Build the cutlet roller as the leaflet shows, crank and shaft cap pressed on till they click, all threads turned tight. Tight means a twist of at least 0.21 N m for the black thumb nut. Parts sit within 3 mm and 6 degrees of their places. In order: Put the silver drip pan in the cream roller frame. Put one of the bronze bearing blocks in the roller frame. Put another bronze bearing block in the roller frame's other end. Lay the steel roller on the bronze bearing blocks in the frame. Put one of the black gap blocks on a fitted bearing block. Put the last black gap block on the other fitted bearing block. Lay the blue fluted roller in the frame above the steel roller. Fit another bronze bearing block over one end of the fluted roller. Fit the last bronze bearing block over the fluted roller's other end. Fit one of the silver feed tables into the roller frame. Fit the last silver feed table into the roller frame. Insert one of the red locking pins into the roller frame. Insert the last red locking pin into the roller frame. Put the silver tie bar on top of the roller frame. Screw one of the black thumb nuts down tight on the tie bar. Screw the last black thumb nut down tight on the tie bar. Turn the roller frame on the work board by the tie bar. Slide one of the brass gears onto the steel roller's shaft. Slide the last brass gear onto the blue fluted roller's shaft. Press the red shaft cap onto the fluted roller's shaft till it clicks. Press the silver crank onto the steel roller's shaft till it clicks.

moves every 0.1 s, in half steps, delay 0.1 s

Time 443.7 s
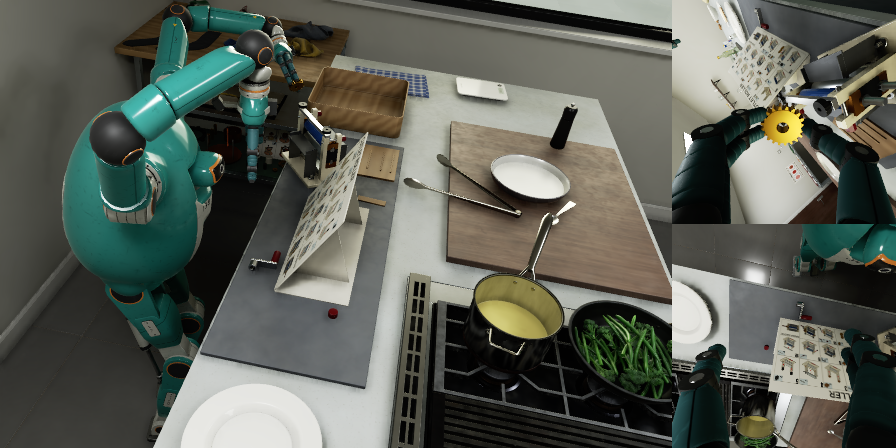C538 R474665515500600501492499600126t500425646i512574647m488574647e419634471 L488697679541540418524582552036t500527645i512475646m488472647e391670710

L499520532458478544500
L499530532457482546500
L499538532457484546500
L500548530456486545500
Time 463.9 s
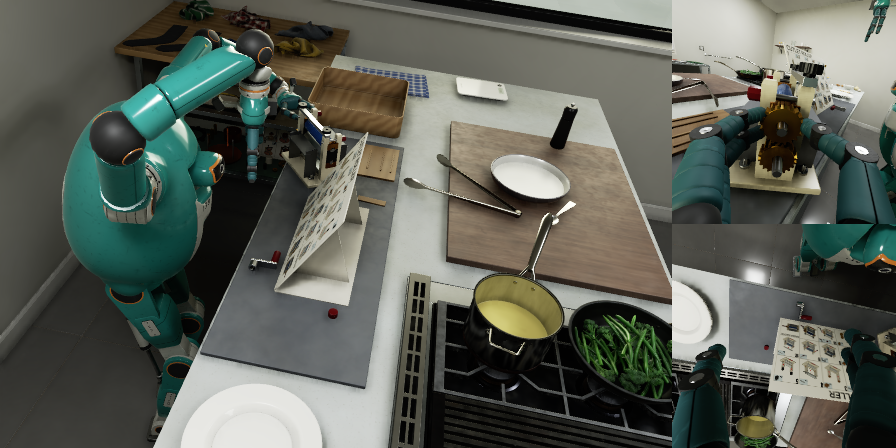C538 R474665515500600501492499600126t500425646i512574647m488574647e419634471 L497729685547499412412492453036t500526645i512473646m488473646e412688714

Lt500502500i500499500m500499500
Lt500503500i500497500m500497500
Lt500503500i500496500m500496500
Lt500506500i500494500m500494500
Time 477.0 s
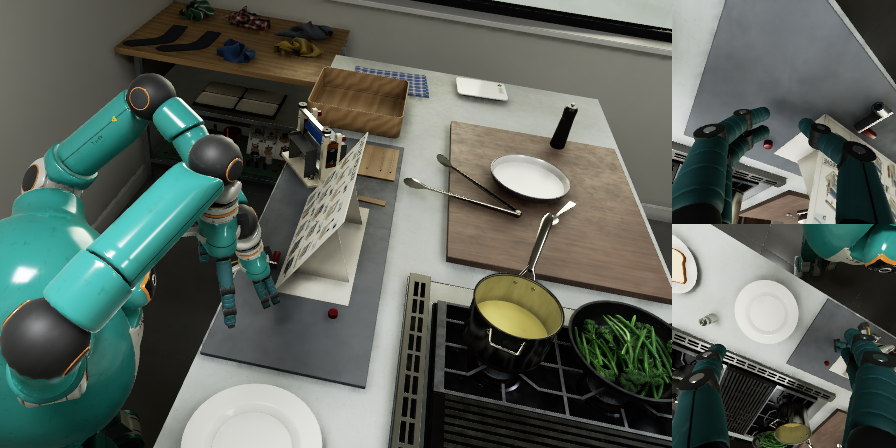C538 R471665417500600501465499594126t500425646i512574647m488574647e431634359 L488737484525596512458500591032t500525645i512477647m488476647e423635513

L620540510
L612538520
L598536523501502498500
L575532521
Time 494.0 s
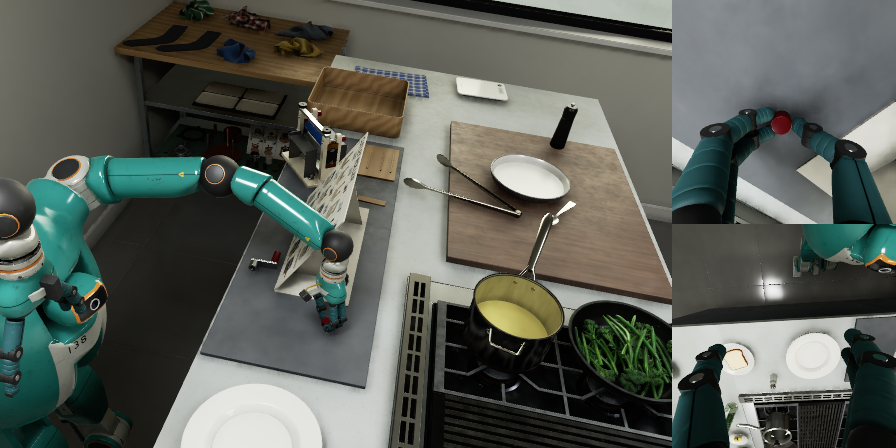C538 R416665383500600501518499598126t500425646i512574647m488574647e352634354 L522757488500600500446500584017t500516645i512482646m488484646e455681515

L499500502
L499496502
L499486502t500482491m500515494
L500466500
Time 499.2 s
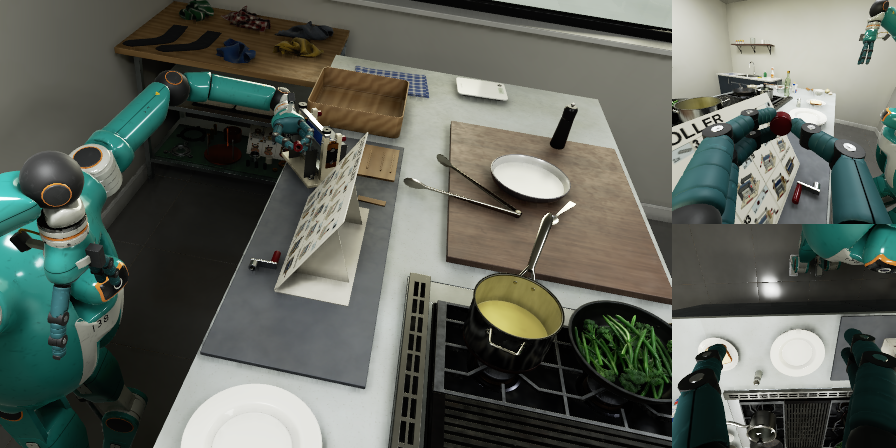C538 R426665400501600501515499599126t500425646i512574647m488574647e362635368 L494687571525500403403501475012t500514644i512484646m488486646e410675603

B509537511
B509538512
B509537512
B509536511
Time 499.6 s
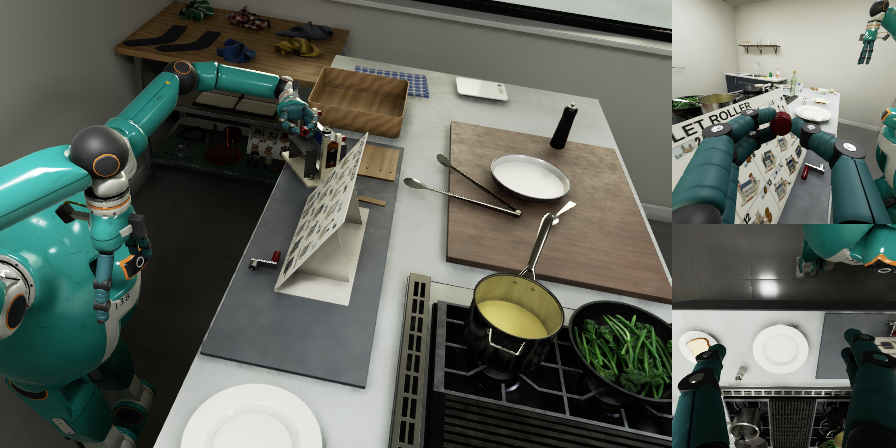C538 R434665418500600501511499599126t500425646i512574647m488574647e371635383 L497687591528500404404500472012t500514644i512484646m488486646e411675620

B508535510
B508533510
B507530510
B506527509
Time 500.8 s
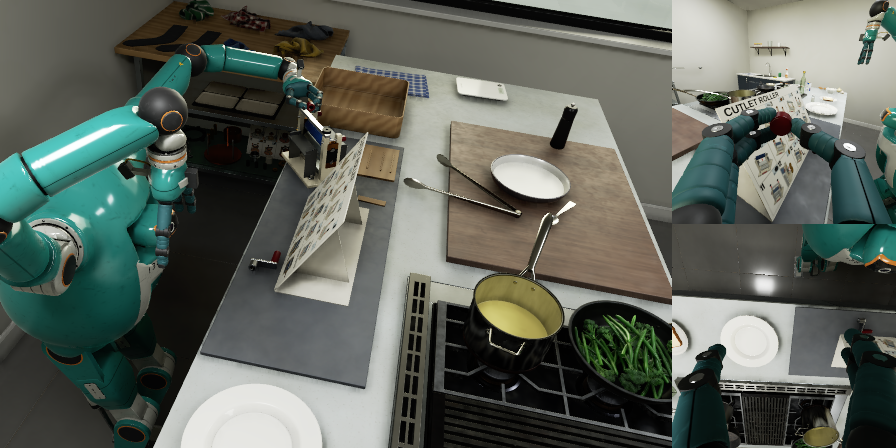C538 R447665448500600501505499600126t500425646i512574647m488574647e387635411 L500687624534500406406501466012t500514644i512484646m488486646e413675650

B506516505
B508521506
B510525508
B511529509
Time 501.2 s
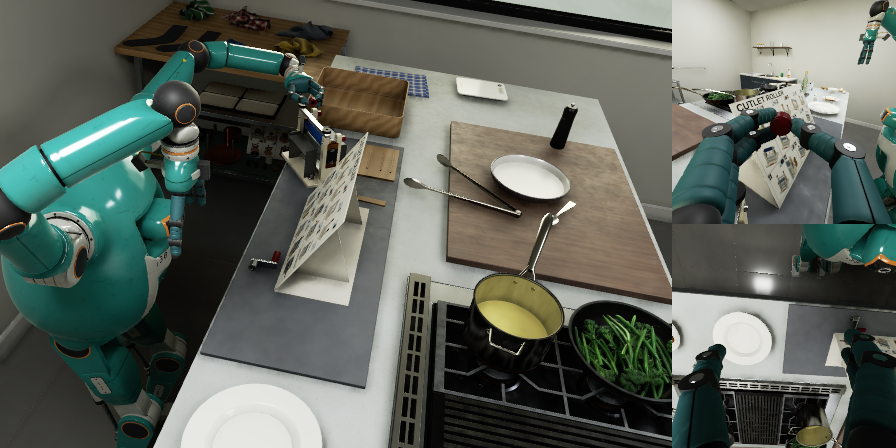C538 R451665456500600501504499600126t500425646i512574647m488574647e391635417 L501687633535500406406500465012t500514644i512484646m488486646e414675657

B512532510
B512534511
B513536512
B513537512
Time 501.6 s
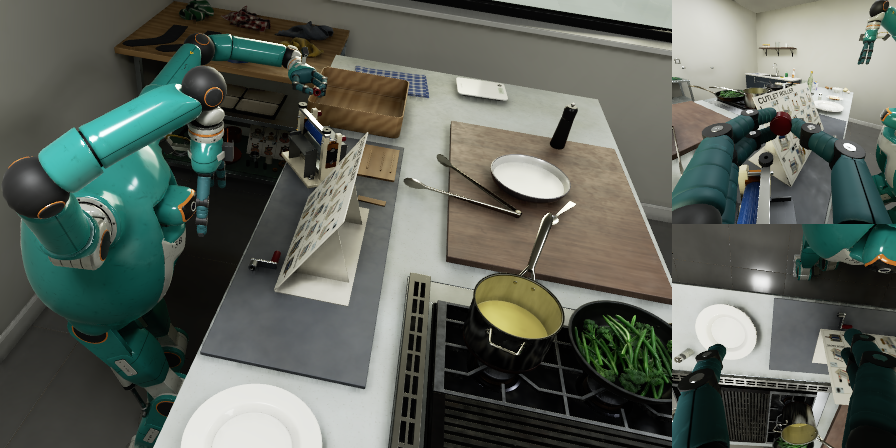C538 R459665472500600501501499600126t500425646i512574647m488574647e400635431 L503687651538500408408500462012t500514644i512484646m488486646e415675671

B514537512
B514536512
B513535512
B512534511
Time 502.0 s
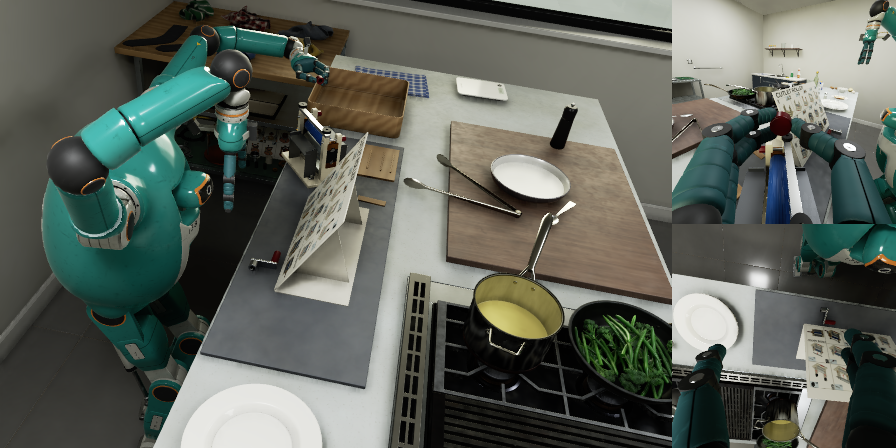C538 R467665491500600501497499600126t500425646i512574647m488574647e410635447 L505687671542500409409500458012t500514644i512484646m488486646e416675688

B512532510
B511529509
B509525508
B508520507
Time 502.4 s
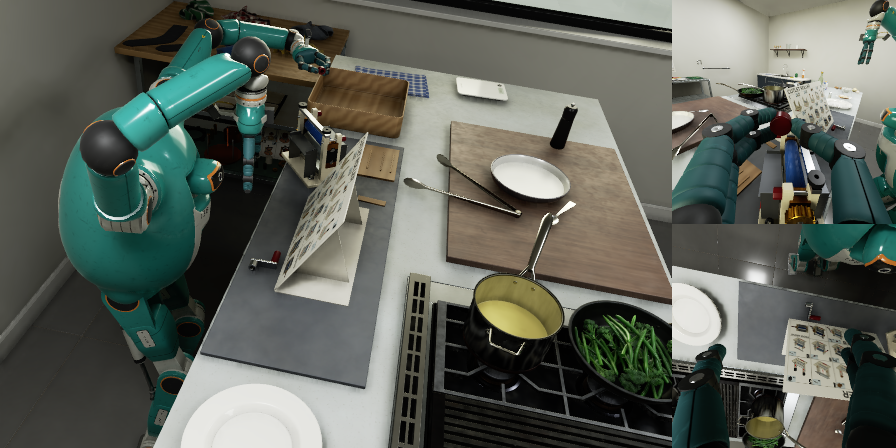C538 R474665507500600501494499600126t500425646i512574647m488574647e418635462 L506687688544500410410500456012t500514644i512484646m488486646e416675702

B506516505
B504511503
B502506502
hold
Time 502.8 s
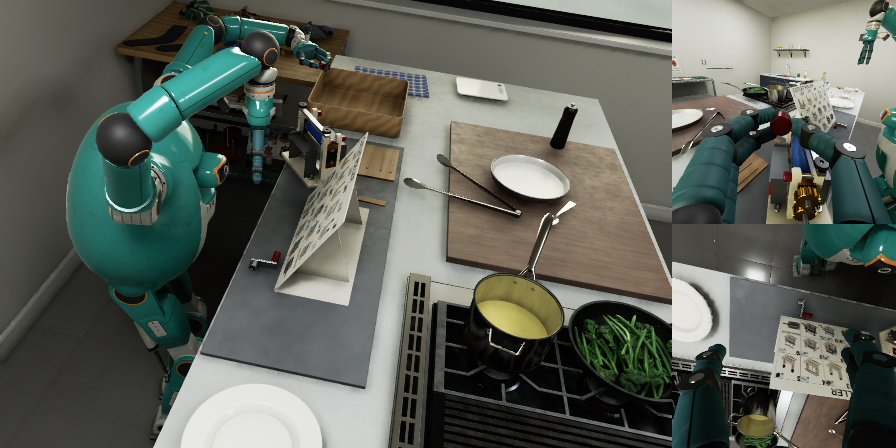C538 R476665515500600501493499600126t500425646i512574647m488574647e422635470 L506687696545500411411500455012t500514644i512484646m488486646e416675710

hold
hold
hold
hold
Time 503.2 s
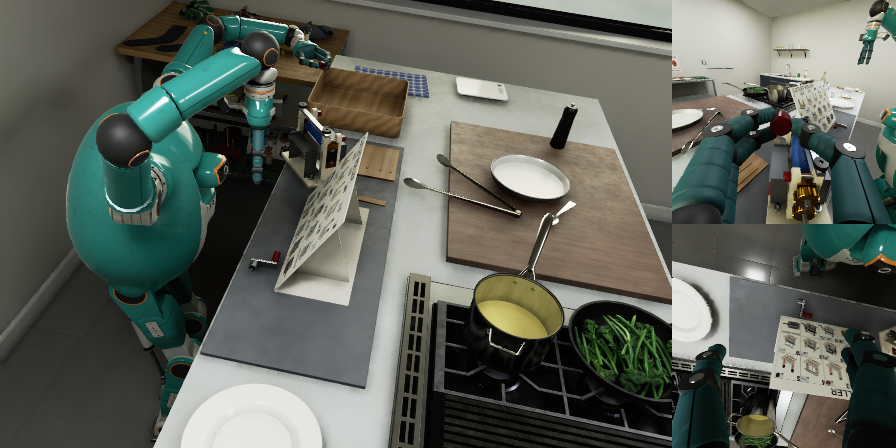C538 R476665514500600501493499600126t500425646i512574647m488574647e422635470 L506687695546500411411500454012t500514644i512484646m488486646e416675710

hold
hold
hold
L496512500t500486494
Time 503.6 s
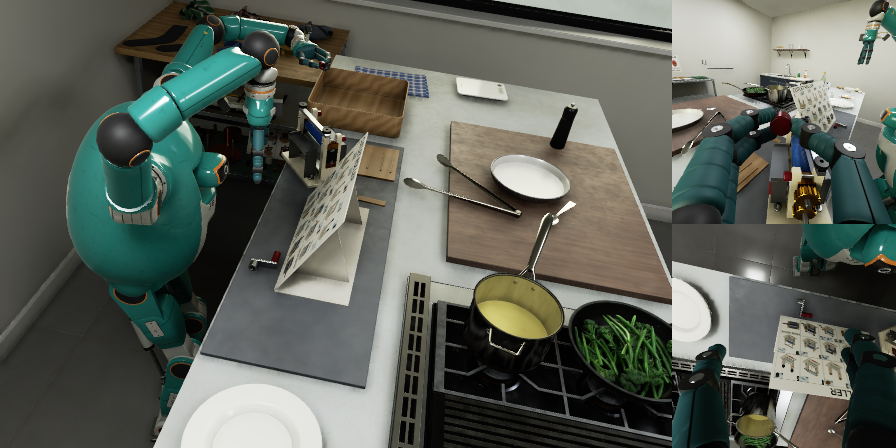C538 R476665514500600501492499600126t500425646i512574647m488574647e422635470 L506687696546500411411500454012t500514644i512484646m488486646e416675711

L490526503
L482546504
L475562506
L468580507500498500500
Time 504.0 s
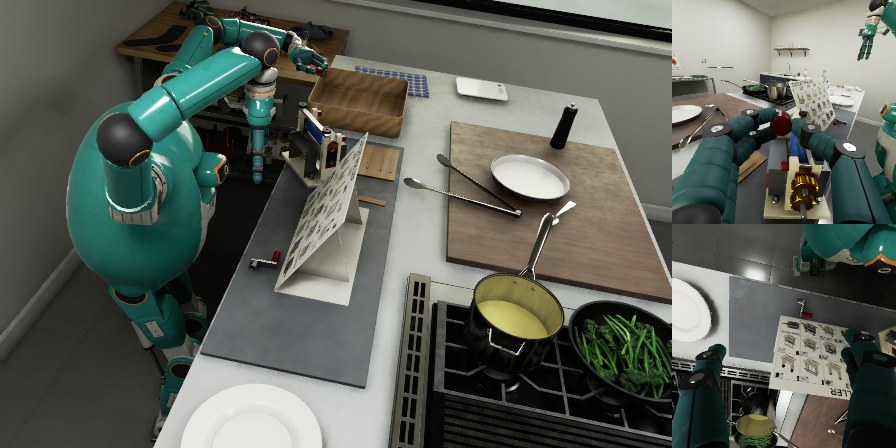C538 R476665514500600501492499600126t500425646i512574647m488574647e422635470 L504694696546500411411500454013t500514644i512484646m488486646e415676711

L463592508
L460596509
L463596508
L466586507499500502500
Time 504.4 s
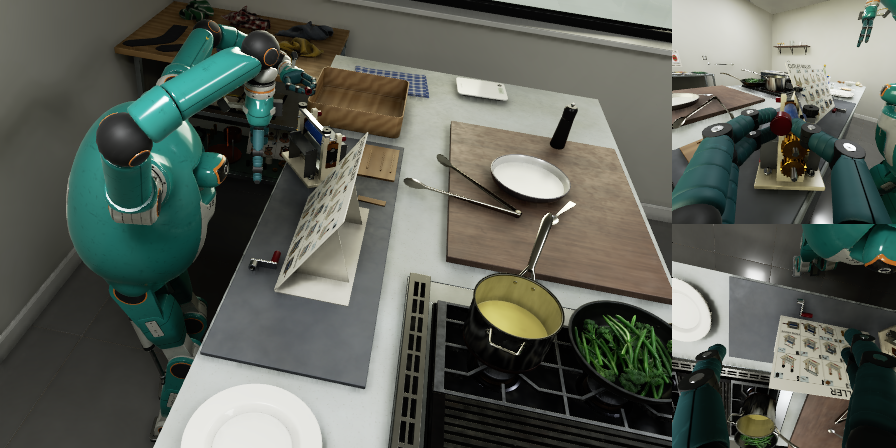C538 R476665514500600501492499600126t500425646i512574647m488574647e422635470 L496714698547500412412501453013t500514644i512484646m488486646e414680712

L471572504
L480550503500500500500
L489532502
L495516502
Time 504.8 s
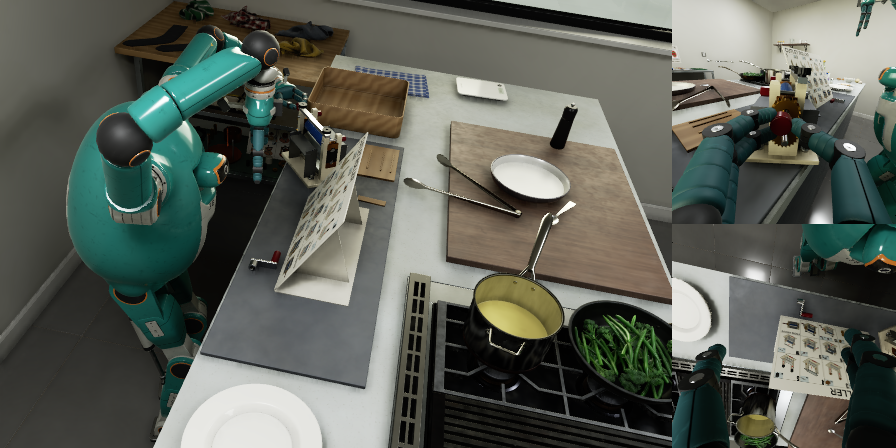C538 R476665514500600501492499600126t500425646i512574647m488574647e422635470 L490728699547500412412500453013t500514644i512484646m488486646e416684713

L497506501
hold
L500500500
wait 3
L500502494497500497500e509500499
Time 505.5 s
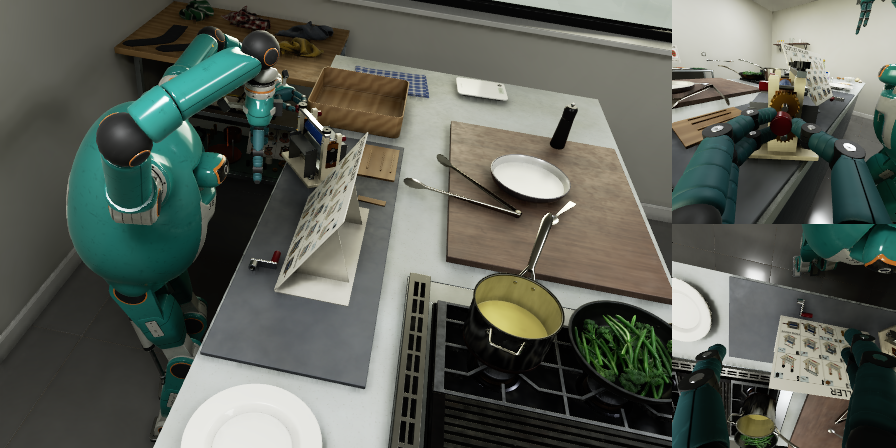C538 R476665514500600501492499600126t500425646i512574647m488574647e422635470 L490729699547500412412500453013t500514644i512484646m488486646e416685713

L500504487494500493500
L502502482496500494500
L506502477498500495500
L511500476
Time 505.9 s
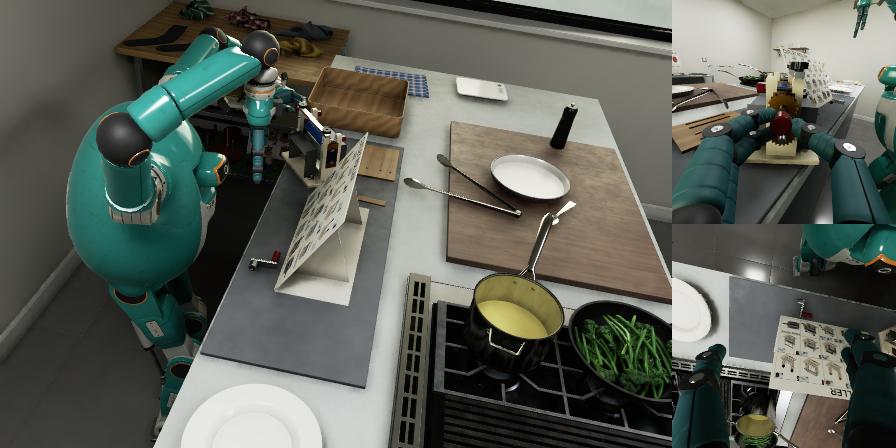C538 R476665514500600501492499600126t500425646i512574647m488574647e422634470 L490730697547497412412502453013t500514644i512484646m488486646e417685713

L513500477
L511500483
L507500488
L503500492
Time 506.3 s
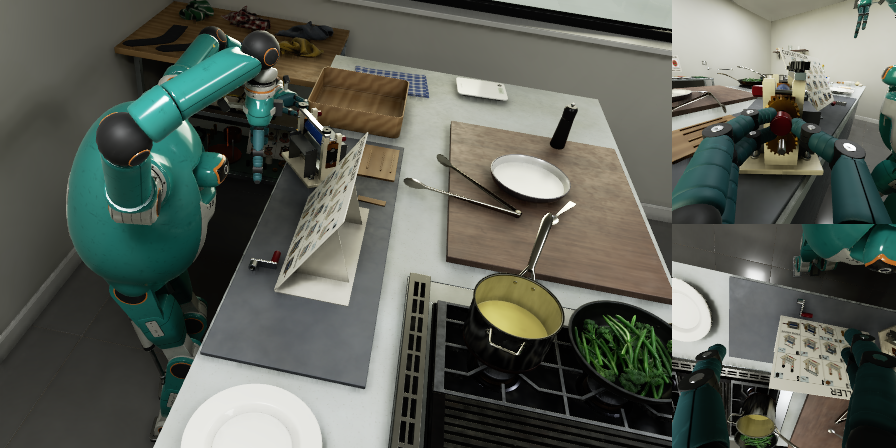C538 R476665514500600501492499600126t500425646i512574647m488574647e422634470 L493730692547495412412503453013t500514644i512484646m488486645e417685713

L501500496
hold
hold
hold
L501502498498496499500
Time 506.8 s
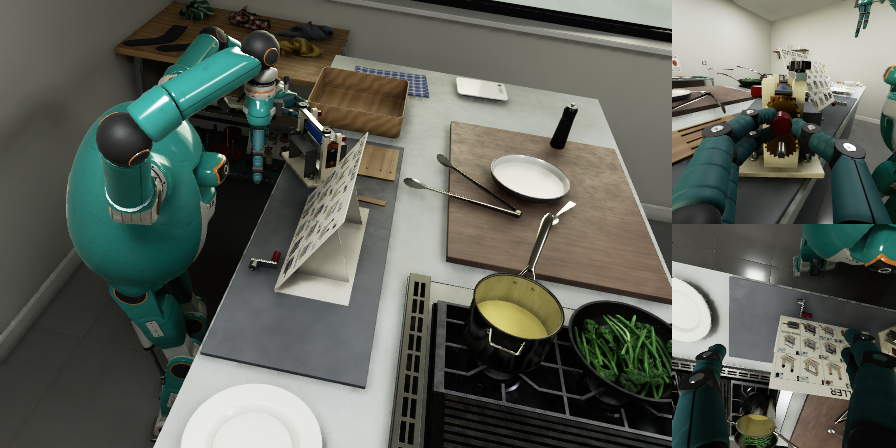C538 R476665514500600501492499600126t500425646i512574647m488574647e422634470 L493730691547495412412503453013t500514644i512484646m488486645e417685713

L500502496494492498500
L500502494494492498500
L503500492496492499500
L503500491496494499500
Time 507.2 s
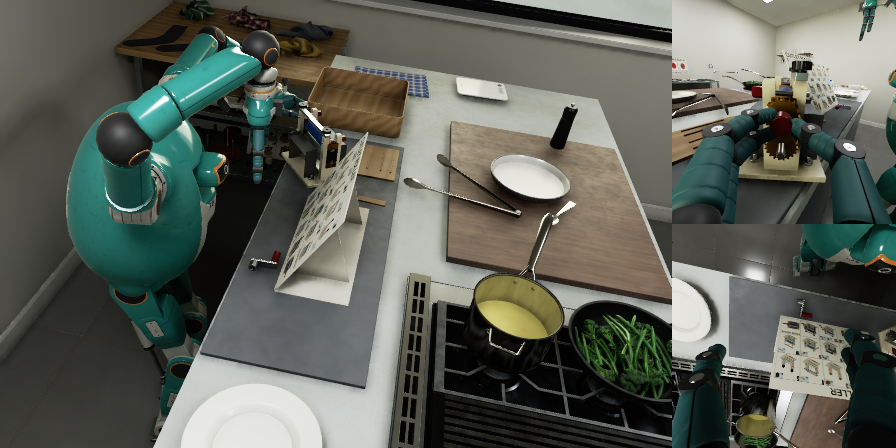C538 R476665514500600501492499600126t500425646i512574647m488574647e422634470 L493730690550492414414502449013t500514644i512484646m488486645e416685713

L504500489
L505500491
hold
L501500496
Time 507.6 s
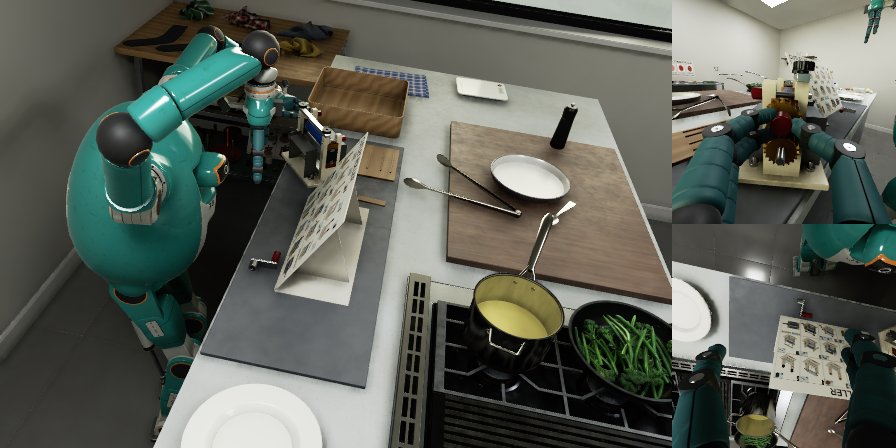C538 R476665514500600501492499600126t500425646i512574647m488574647e422634470 L494730688553491415415502447013t500514644i512484646m488486645e416685713

L501500498
hold
hold
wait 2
L501500498
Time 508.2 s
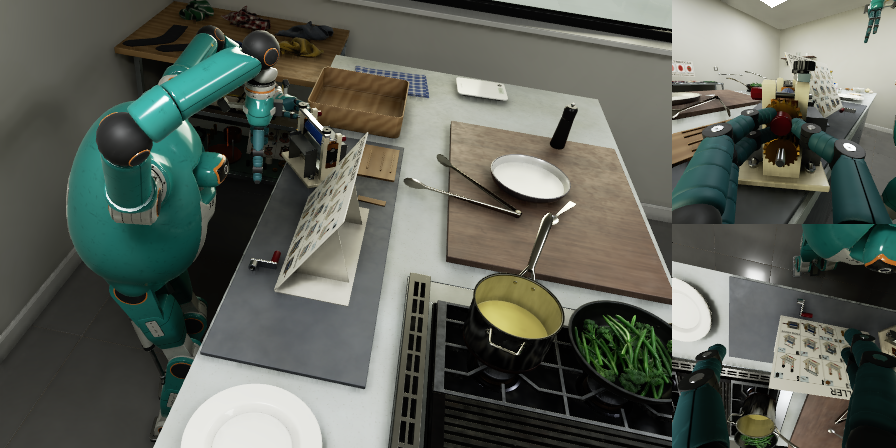C538 R476665514500600501492499600126t500425646i512574647m488574647e422634470 L494730688552491415415502447013t500514644i512484646m488486645e416685713

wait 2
Lt500490496i500510497m500509497
Lt500496499i500503499m500503499
Lt500501500i500499500m500499500
Lt500502500i500498500m500498500
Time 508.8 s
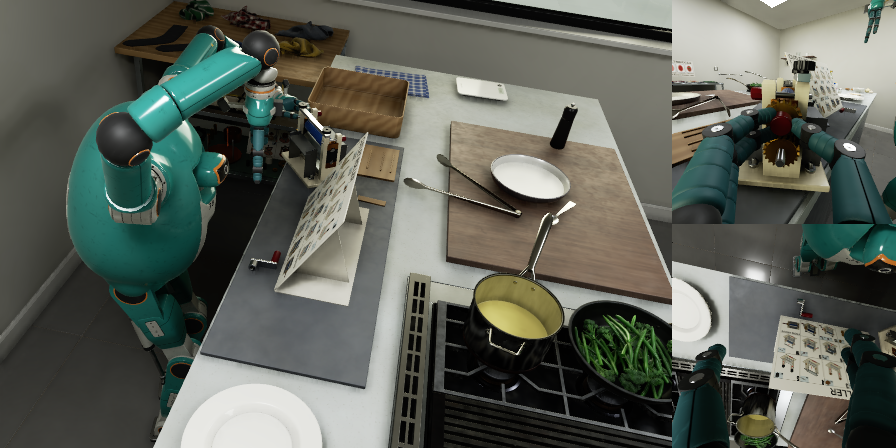C538 R476665514500600501492499600126t500425646i512574647m488574647e422634470 L494730688552491415415502447014t500515645i512483646m488485646e416685713

Lt500503500i500497500m500497500
Lt500504500i500497500m500496500
Lt500511500i500492499m500491500
Lt500513501i500493500
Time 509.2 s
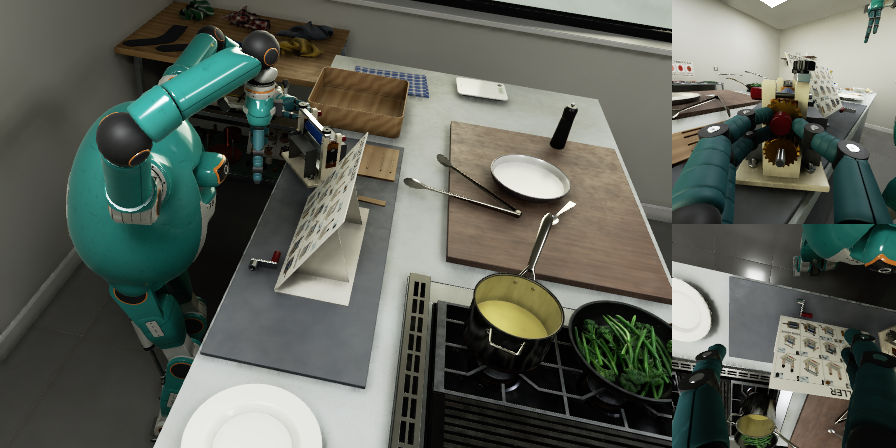C538 R476665514500600501492499600126t500425646i512574647m488574647e422634470 L495730688552491415415502447021t500518644i512480647m488481646e416685713

Lt500508501i500495500
Lt500502501m500498501
hold
L499500504
L495500509
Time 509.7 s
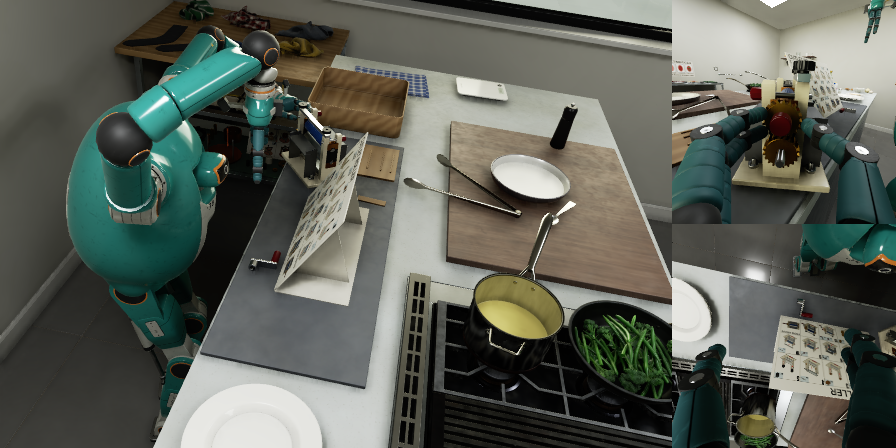C538 R476665514500600501492499600126t500425646i512574647m488574647e422634470 L495730688552491415415502447037t500528646i512474646m488474647e416685713

L490500516
L488500521
L491500520
L493500512
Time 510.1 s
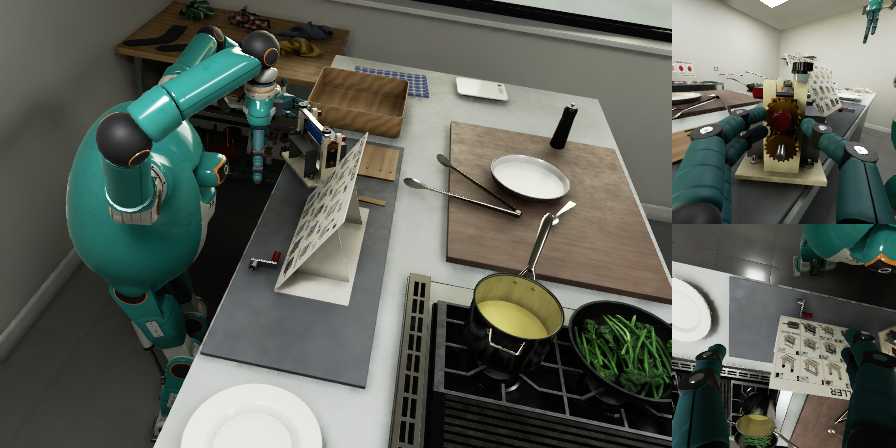C538 R476665514500600501492499600126t500425646i512574647m488574647e422634470 L493730691553491415415502447036t500527646i512474646m488474647e415685713

L496500505
L499500502
hold
hold
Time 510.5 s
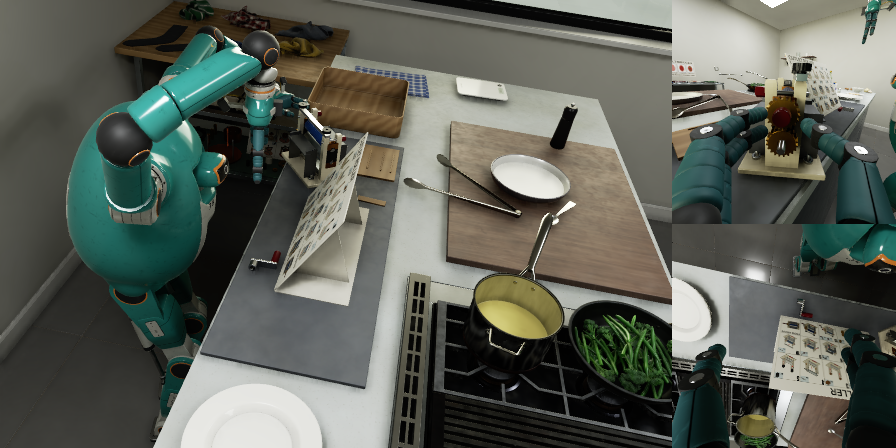C538 R476665514500600501492499600126t500425646i512574647m488574647e422634470 L492730693552491415415502447036t500527646i512474646m488474647e415685713

L502500501t500495500i500504500m500505500
L505500504t500488500i500511500m500511500
L507500505t500494500i500505501m500501500
L509500505t500492498i500506499m500507498
L511498506t500497500i500503500m500504500
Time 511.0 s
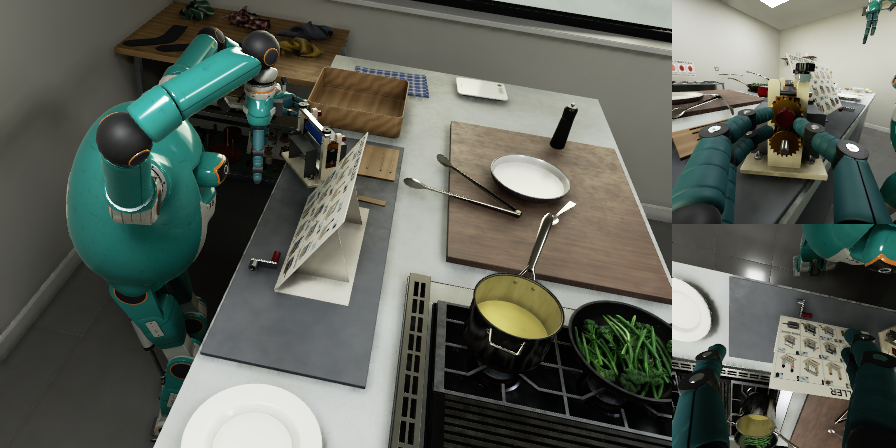C538 R476665514500600501492499600126t500425646i512574647m488574647e422634470 L493730693552491415415502447022t500519646i512481647m488480647e416685713

L511498506t500494498i500505498m500505498
L509500503t500486494i500511496m500511496
L508500503t500498500i500501500m500502500
L506500502t500494498i500505499m500506499
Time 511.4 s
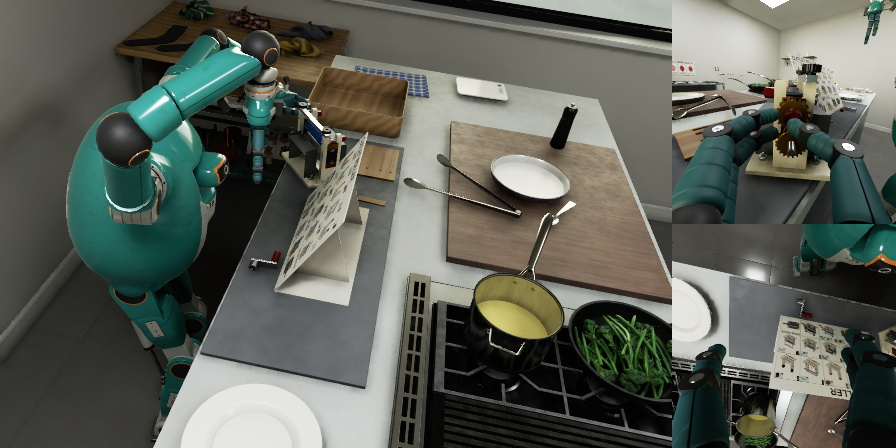C538 R476665514500600501492499600126t500425646i512574647m488574647e422634470 L495730694552491415415502447003t500509642i512488644m488489644e418686713

L505500498t500508504i500497503m500496503
L505500491i500498502
L507500486
L507500486m500498500
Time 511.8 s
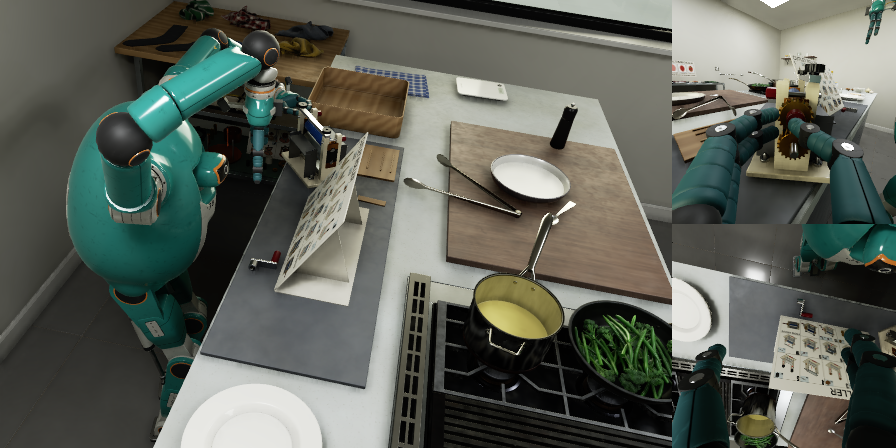C538 R476665514500600501492499600126t500425646i512574647m488574647e422634470 L496730693553491415415502447010t500513645i512486647m488487647e419687713

L511498481
L512498479
L514498480t500504502
Lt500505503
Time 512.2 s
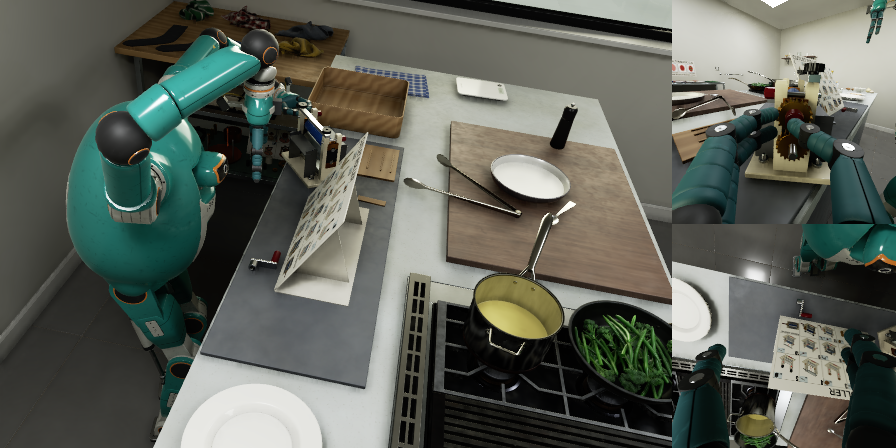C538 R476665515500600501492499600126t500425646i512574647m488574647e422634470 L496730693553491415415502447009t500512644i512486647m488485646e418686713

L513498483t500506503
L508498490t500507503
L503498497t500508504
L501498503
L498500506t500507503
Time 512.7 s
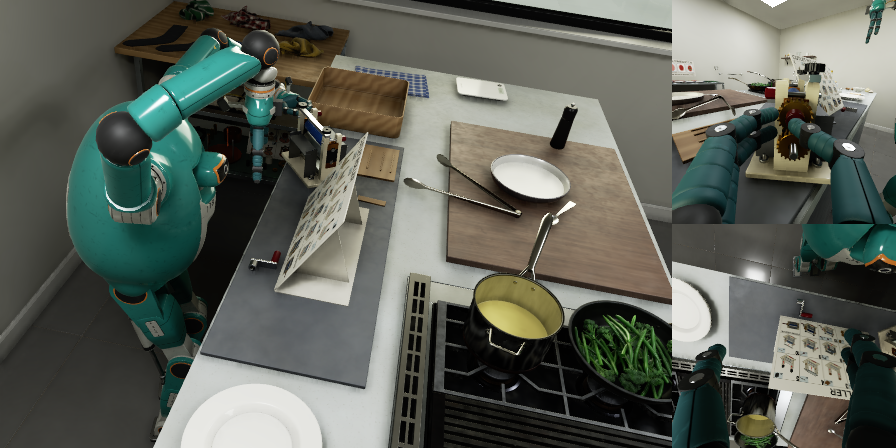C538 R476665515500600501493499600126t500425646i512574647m488574647e422634470 L496730693552491415415502447011t500514644i512486647m488485646e418686713

L497500503t500506502
hold
hold
Lt500499500
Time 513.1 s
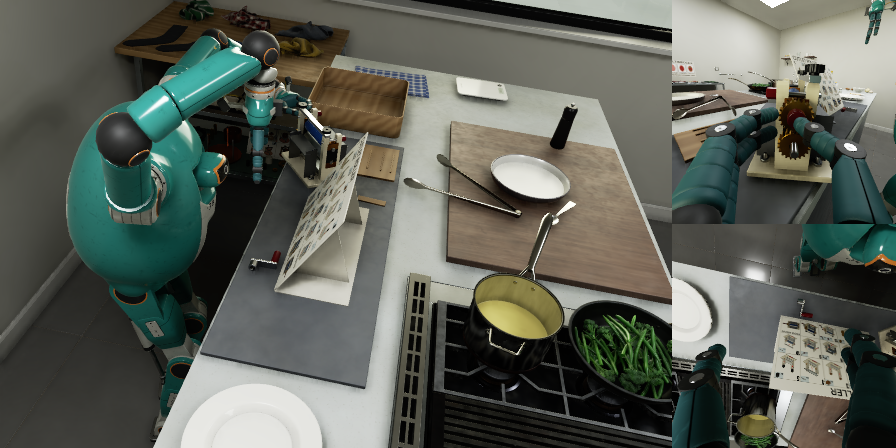C538 R476665514500600501493499600126t500425646i512574647m488574647e422634470 L496730694552491415415502447017t500520647i512486647m488485646e419687713

Lt500496499
Lt500495498
hold
L499500502
hold
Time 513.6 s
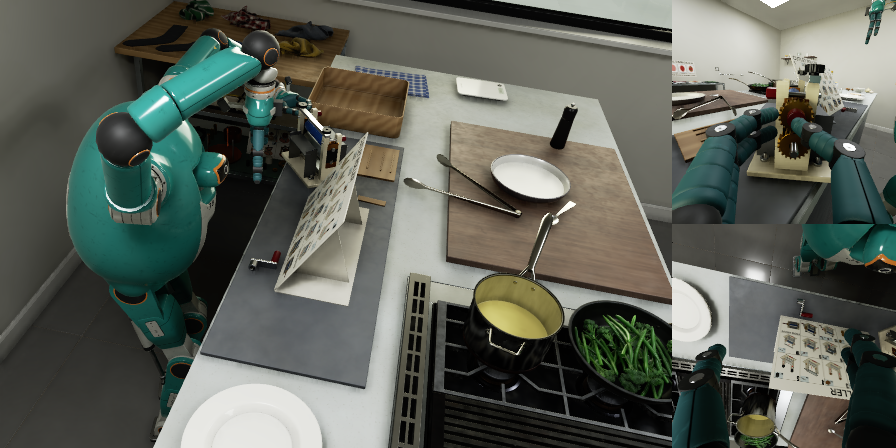C538 R476665514500600501492499600126t500425646i512574647m488574647e422634470 L496730694552491415415502447013t500516646i512486647m488485646e418687713

hold
hold
L496500499t500509500i500491500m500492500
L494500498t500511500i500488500m500489500
L492500497i500490500
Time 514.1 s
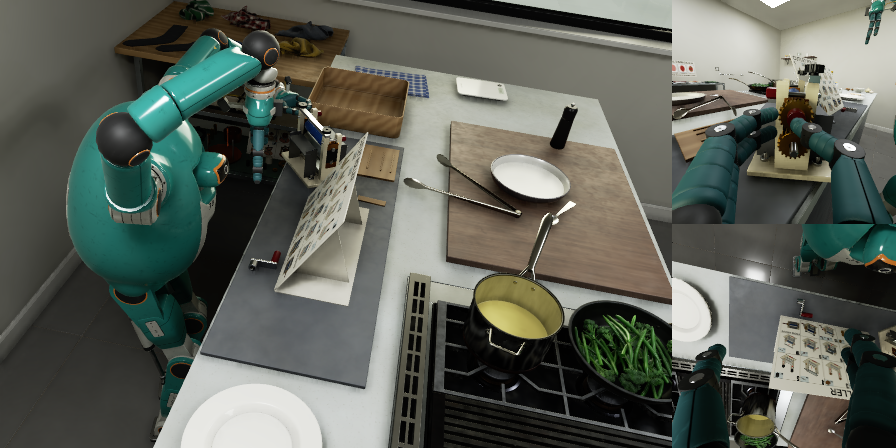C538 R476665514500600501492499600126t500425646i512574647m488574647e422634470 L496730694552491415415502447016t500517645i512484647m488484646e418687713

L489502494
L488502493
L488502493
L491500495
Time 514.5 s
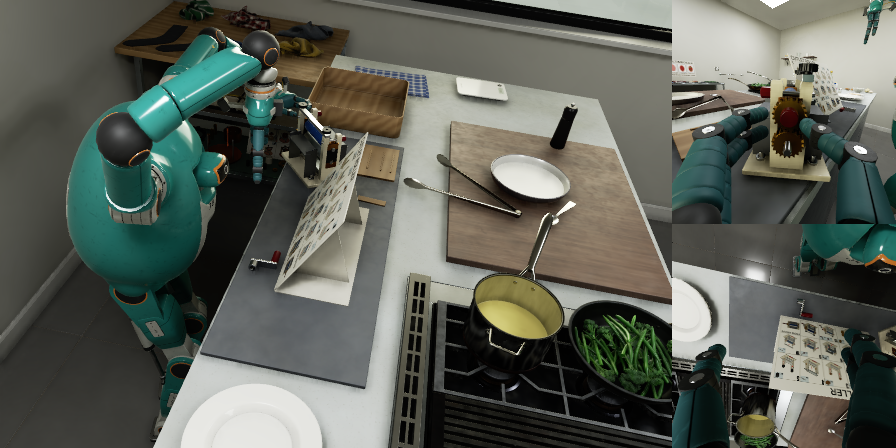C538 R476665514500600501492499600126t500425646i512574647m488574647e422634470 L494730693552491415415502447035t500526645i512475647m488475646e416686713

L493500495
L498500495
L502500494
L509500488
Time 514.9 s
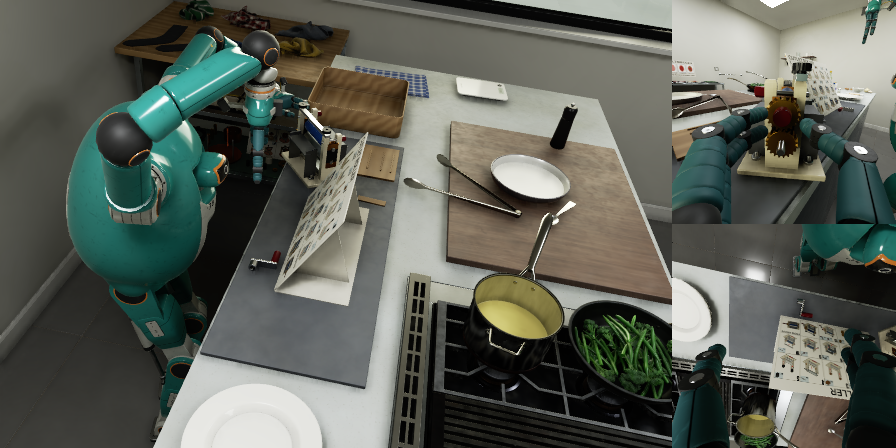C538 R476665514500600501492499600126t500425646i512574647m488574647e422634470 L492730692553491415415502447035t500526645i512475647m488475646e415685713

L511500481
L509500482
L506500489
hold
